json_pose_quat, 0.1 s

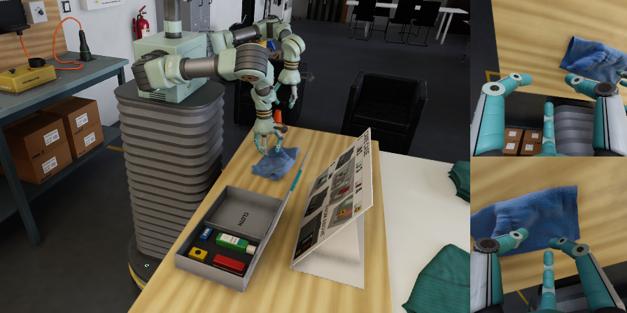R 428 -25 74, 14 -2 -99, -79 -61 -10, 33, tips 0 -45 147, 8 5 147, -16 9 147. L 447 227 198, 0 -1 -100, 64 -77 1, 60, tips 0 38 147, 33 -19 146, -33 -19 146. Base. Camera 650 -1175 737, -25 82 -51, 95 31 4
{"right": {"position": [0.428, -0.025, 0.074], "rotation": [0.024, -0.894, 0.441, -0.067], "gripper": 0.033, "thumb": [0.000, -0.045, 0.147], "index": [0.008, 0.005, 0.147], "middle": [-0.016, 0.009, 0.147]}, "left": {"position": [0.447, 0.227, 0.198], "rotation": [0.003, 0.940, 0.341, 0.000], "gripper": 0.060, "thumb": [0.000, 0.038, 0.147], "index": [0.033, -0.019, 0.146], "middle": [-0.033, -0.019, 0.146]}, "base": [0.000, 0.000, 0.000]}

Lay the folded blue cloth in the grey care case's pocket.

{"right": {"position": [0.445, -0.005, 0.075], "rotation": [0.005, -0.970, 0.241, -0.035], "thumb": [0.000, -0.045, 0.146]}, "left": {"position": [0.447, 0.228, 0.199], "rotation": [0.002, 0.939, 0.345, 0.000], "middle": [-0.033, -0.019, 0.147]}}
